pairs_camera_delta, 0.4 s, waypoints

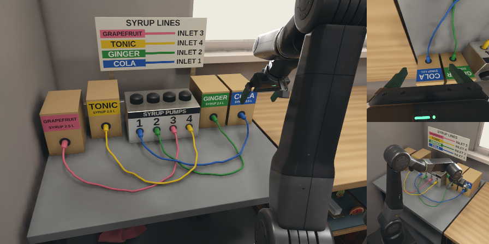R 264 -81 965, -16 51 84, -97 8 -23, 110. Camera 575, 5 -86 -51

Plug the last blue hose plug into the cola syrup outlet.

done
